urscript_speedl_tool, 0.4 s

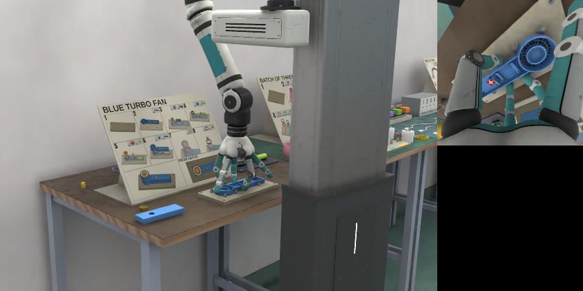R 57 490 1536, 0 100 0, -67 0 74, 53, tips 0 -35 147, 110 -35 132, 20 27 147, -20 28 147, -110 -36 132. Base. Camera 518, 0 24 97, 100 -1 0

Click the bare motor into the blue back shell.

speedl(in_tool([-0.007, -0.002, -0.063, 0.00, 0.00, 0.00]), a=5)
rq_move(161)
set_thumb([0.000, -0.010, 0.000])
set_index([0.001, -0.002, -0.004])
set_middle([0.008, 0.008, 0.000])
set_ring([-0.005, 0.007, 0.000])
set_little([-0.003, 0.001, -0.004])
set_base([0.000, 0.000, 0.000])
